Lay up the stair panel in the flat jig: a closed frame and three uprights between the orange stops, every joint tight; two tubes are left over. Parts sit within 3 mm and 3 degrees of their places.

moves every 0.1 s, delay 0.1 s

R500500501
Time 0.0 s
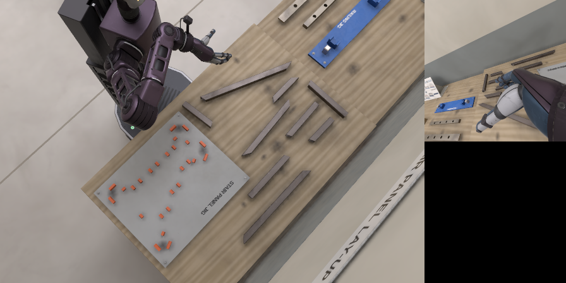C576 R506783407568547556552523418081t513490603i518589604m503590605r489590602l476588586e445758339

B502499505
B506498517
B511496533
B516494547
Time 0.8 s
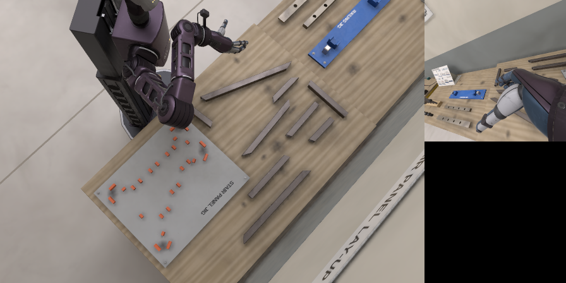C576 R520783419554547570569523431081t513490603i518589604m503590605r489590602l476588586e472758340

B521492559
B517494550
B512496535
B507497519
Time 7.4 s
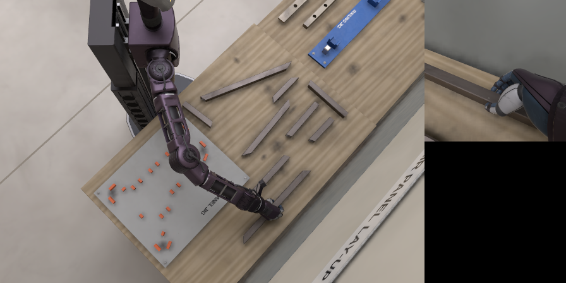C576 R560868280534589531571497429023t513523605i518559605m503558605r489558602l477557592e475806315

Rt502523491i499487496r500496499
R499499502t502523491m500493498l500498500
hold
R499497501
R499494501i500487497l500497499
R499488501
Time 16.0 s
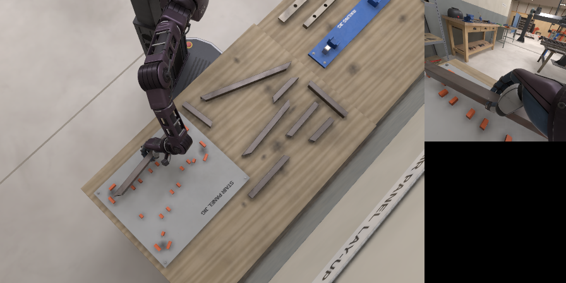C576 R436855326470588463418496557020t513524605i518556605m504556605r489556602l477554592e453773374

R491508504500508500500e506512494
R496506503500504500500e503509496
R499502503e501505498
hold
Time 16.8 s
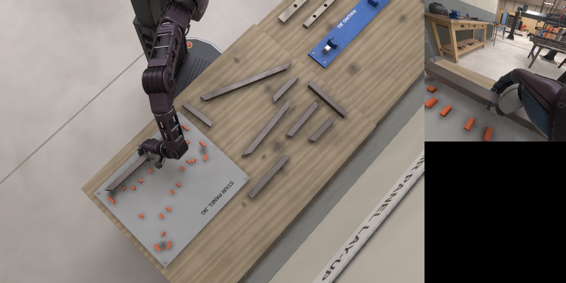C576 R431860327464588468427495568020t513524605i518556605m504556605r489556602l477554592e455777373

R501497501t501524491i500487496r501498500
R502497500
hold
hold
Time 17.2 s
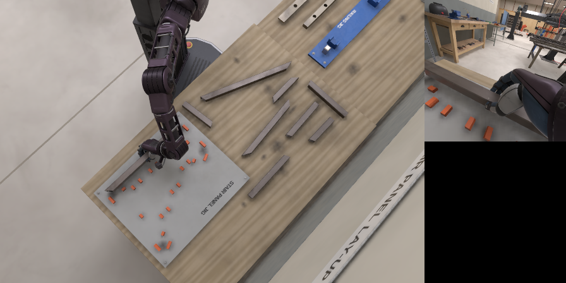C576 R432860326464588468427495568020t513524605i518556605m504556605r490556602l477554592e455777372

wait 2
R500499501500499499500
R500501501499499498500e502501499
R500502501499499497500e504500499
R500501501499499497500e504501498
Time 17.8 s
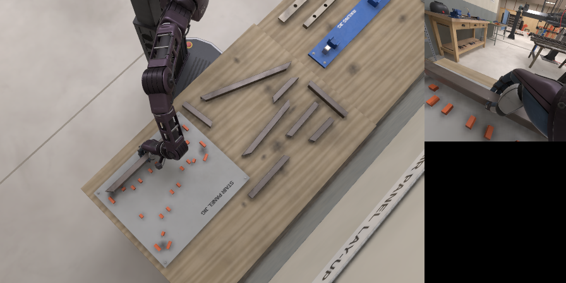C576 R432860326465588467426496567020t513524605i518556605m504556605r490556602l477555592e455777372

R500501501e501503498
R500502502e500506497
R501503502e499507497
R501503502e499507497
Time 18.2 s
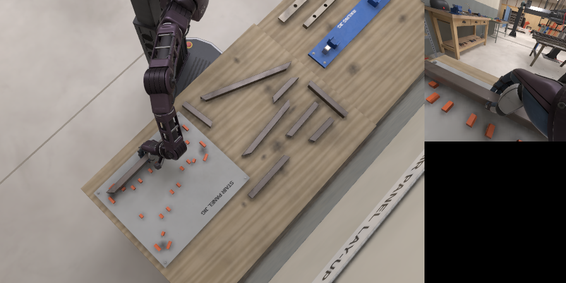C576 R431862326468589466425499567020t513524605i518556605m504556605r490556602l477555592e456777372

R501503502e500507497
R501503502e500507497
R501502502e499507497
R501501502e499505498
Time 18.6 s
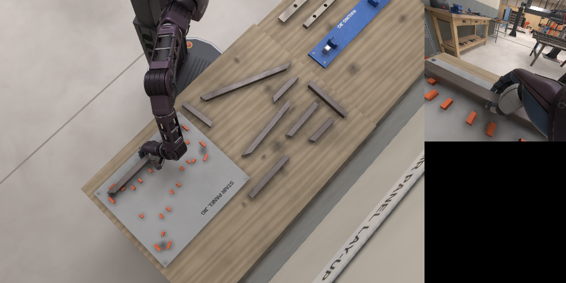C576 R432865326468589466425499567020t513524605i518556605m504556605r490556602l477555592e456779372

Re500504499
R500499502
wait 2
R500500501t500517495i499491498m500496499
R500499501t500505499i500497500m500499500r500499500l500499500
Rt500499500i500501500m500501500r500501500l500501500
Rt500497500i500504500m500504500r500504500l500504500
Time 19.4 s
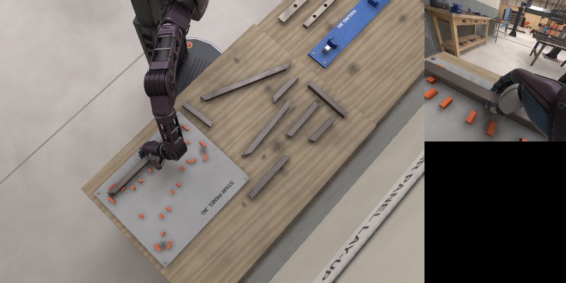C576 R432866326468589466425499567020t513523605i518556605m504556605r490556602l477555592e456780371

Rt500494500i500506500m500506500r500506500l500506500
Rt500490499i500510500m500509500r500509500l500511500
Rt500493500i500505500m500505500r500506500
hold
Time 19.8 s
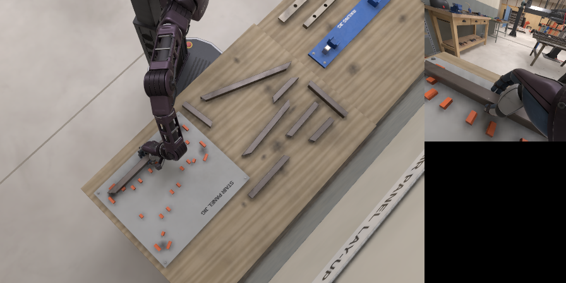C576 R432866326468589466425499567029t513519605i518561605m504561605r490560602l477559592e456780371

R501498501i500501500m500502500r500502500l500504500
R500492501
R501484502500499500500
R506476504501494500500
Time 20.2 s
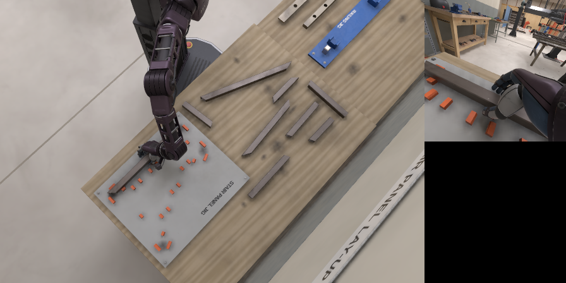C576 R432865326468589466425499566040t513513605i518566605m504566605r490566602l477568592e456779372

R511472506502489499500
R515477508503485499500
R517486508503482498500
R518493508503480499500
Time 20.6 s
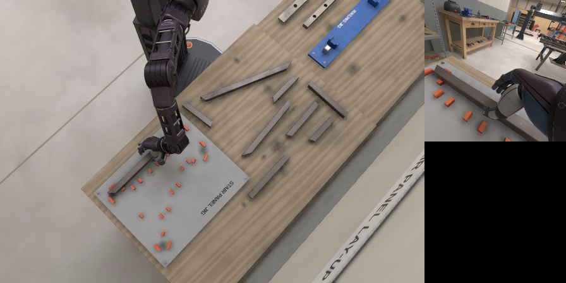C576 R434856327473589464419499559041t513513605i518566605m504566605r490566602l477569592e458769375

R518495508503481499500
R519496508503481499500
R519497508503480499500
R519498508503480499500
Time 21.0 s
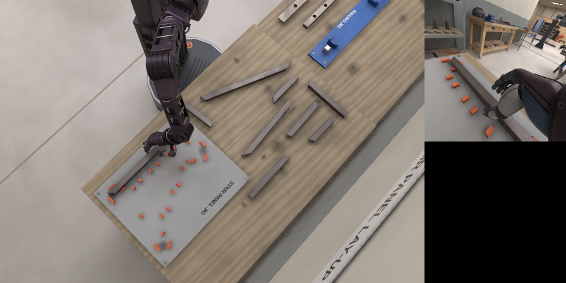C576 R443853330485591462405498533041t513513605i518566605m504566605r490566602l477569592e460762379

R518498509503480499500
R519498508503481499500
R519498508503481500500
R519499508504481500500
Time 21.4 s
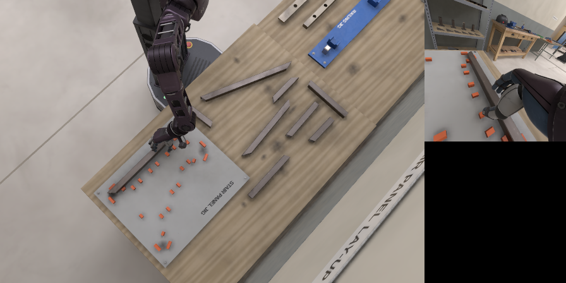C576 R450853333496593464400498505041t513513605i518566605m504566605r490566602l477569592e462757382

R518499508504480500500
R518499508503480500500e493496504
R518499508503480501500e492497503
R519500508503480501500e494498502
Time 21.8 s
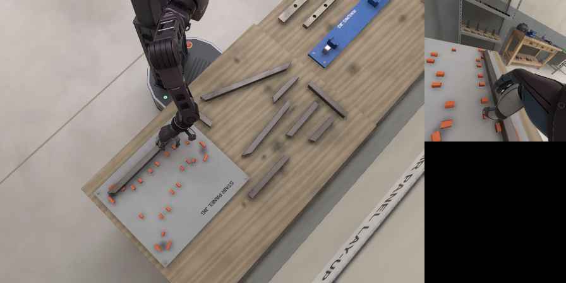C576 R458853336505595468402498479041t513513605i518566605m504566605r490566602l477569592e463754384

R519500507503480501500e492499501
R520500507502481501500e487501500
R519500507502481501500e489501500
R519501508503480502500
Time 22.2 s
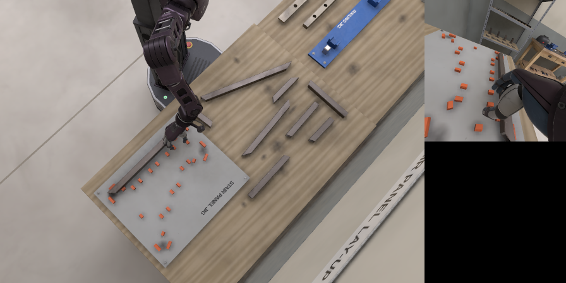C576 R466853339511596474412498453041t513513605i518566605m504566605r490566602l477569592e459753385

R519501508503480502500
R520501508502480502500
R520501508502480502500
R520501507502480502500
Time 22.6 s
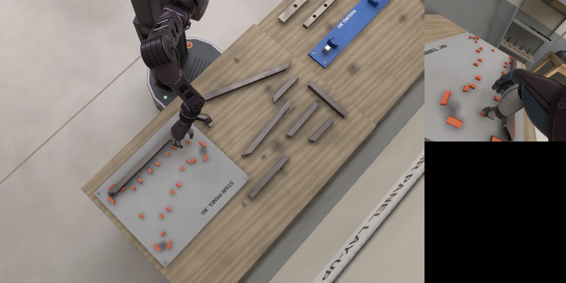C576 R473853342515597482428498431041t513513605i518566605m504566605r490566602l477569592e458753385

R519502507502481502500
R519503507501481502500
R518503507501482502500
R514505506501487502500e503503498
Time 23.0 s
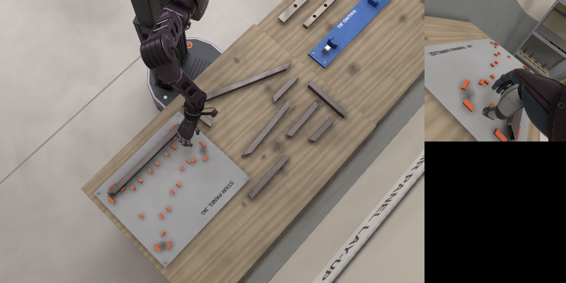C576 R480854344516598487446498416041t513513605i518566605m504566605r490566602l477569592e458753385

R509506504501491501500e504504497
Re502503497
hold
hold
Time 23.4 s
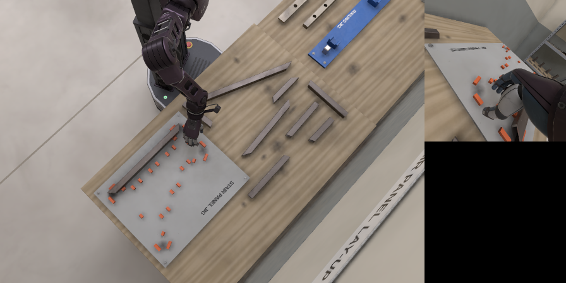C576 R485856346515598491461498408041t513513605i518566605m504566605r490566602l477569592e459754384

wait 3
R501500501
hold
R500500501
R500500501
hold
hold
B499500502
B496501510
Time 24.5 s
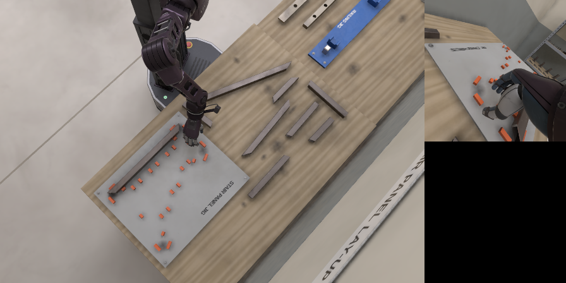C576 R485856346516598491461498408041t513513605i518566605m504566605r490566602l477569592e459755384

B491501522
B486502534
B482502544
B479503553
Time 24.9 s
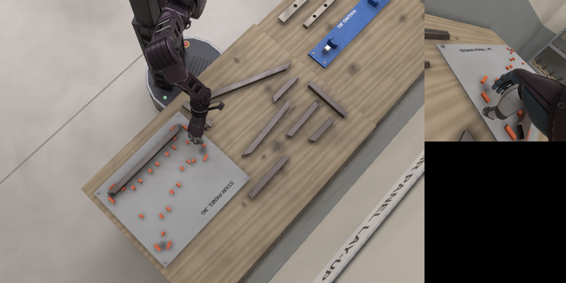C576 R489857348516598492465498406041t513513605i518566605m504566605r490566602l477569592e462755385

B475503561
B473503567
B470503573
B469503575
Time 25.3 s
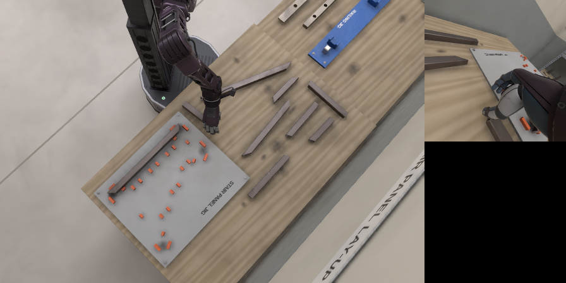C576 R506856361517598495484498401041t513513605i518566605m504566605r490566602l477569592e471755391

B468503578
B468503578
B469503577
B471503572
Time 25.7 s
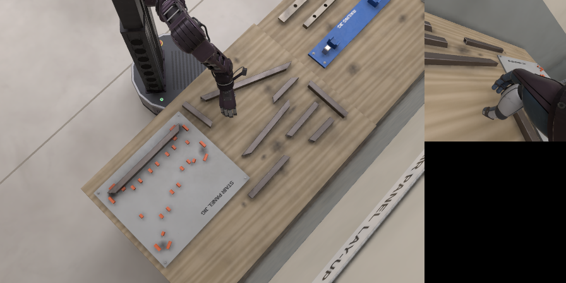C576 R522856380518598499507498400041t513513605i518566605m504566605r490566602l477569592e481755401

B473503567
B476503559
B480502550
B483502542
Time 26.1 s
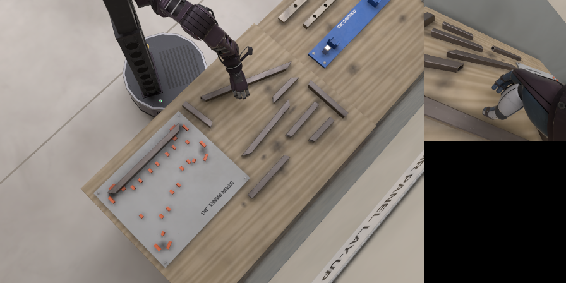C576 R532856399518598503528498404041t513513605i518566605m504566605r490566602l477569592e488755412

B487502532
B492501520
hold
hold
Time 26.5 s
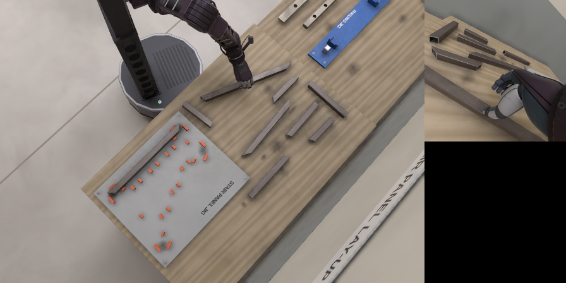C576 R535856409517598505537498407041t513513605i518566605m504566605r490566602l477569592e491755417

hold
hold
hold
hold
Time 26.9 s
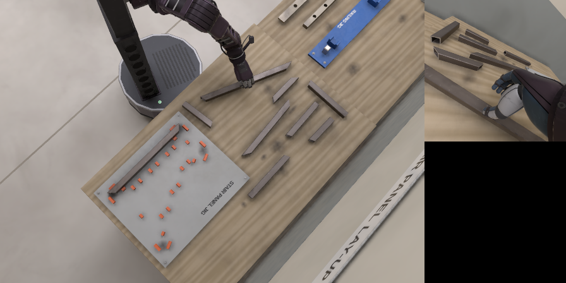C576 R536857409517598505537498407041t513513605i518566605m504566605r490566602l477569592e491755417

hold
R499504502
R499508504
R498511505499500500500
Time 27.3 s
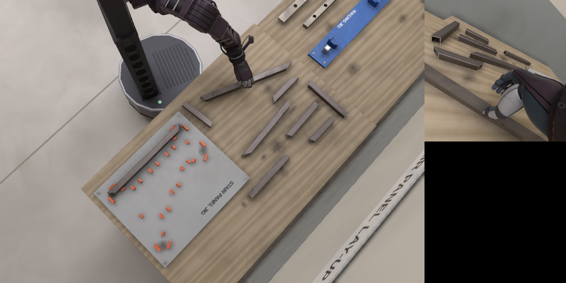C576 R536857409517598505537498407041t513513605i518566605m504566605r490566602l477569592e491755417

R498511504
R499514503
R500516501t500506500i500495500m500495500r500495500l500497500
R499516500
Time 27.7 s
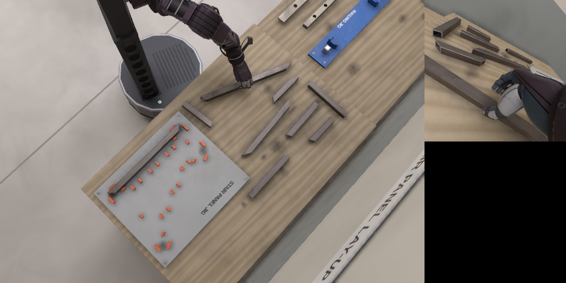C576 R535863410517598504537497407041t513513605i518566605m504566605r490566602l477569592e493760415

R499514501t500506500i500495500m500495500r500495500l500497500
R500510501t500505500i500494500m500495500r500495500l500497500
R500506501t500505500i500494500m500495500r500495500l500497500
R500503501t499505500i500494500m500495500r500495500l500497500
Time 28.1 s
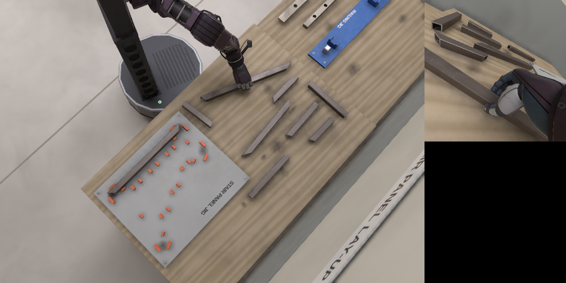C576 R535868410517598504537497407027t513520605i518559606m504560605r490559602l477565592e495766412

Rt499505500i500494500m500495500r500494500l500496500
Rt500500499i500499500m500495500r500497500
Rt501507498i499496499m500499499r500498499l500490500
Rt502517494i499491497m500497498r500497499
Rt502526490i499486495m500495497r500496499
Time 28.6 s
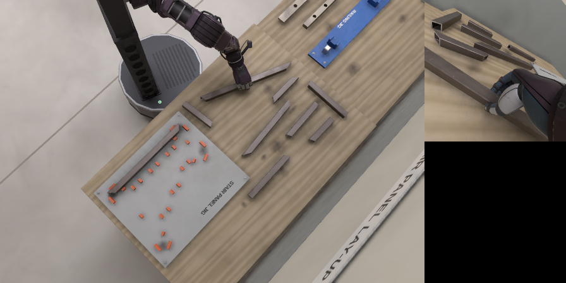C576 R536868410517598504537497407022t513521605i518556606m504556606r490556603l477559592e495767411

Rt502527490i500486495m500494498r500496499l500498499
Rl500496499
Rr500495499
R499498501l501498500
R499494501l501497500
R499488501
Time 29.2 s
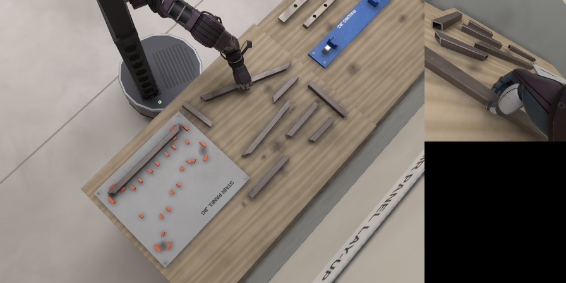C576 R535868410517598504538497407020t513523604i518555605m503556605r489555603l477555592e495767411

R500479501e496479511
R499473501e494473515
R499468502
R499472501
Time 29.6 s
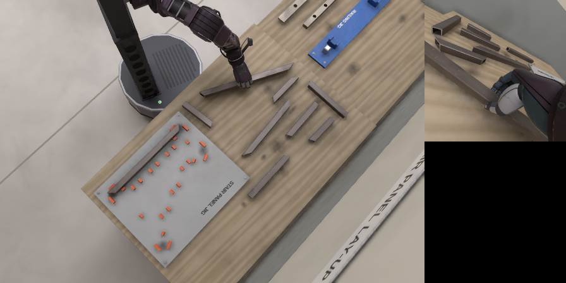C576 R535863410517598504537497407020t514523605i518555605m503555605r489554603l477554592e493760415

R499479501e489487505
R499488501
hold
hold
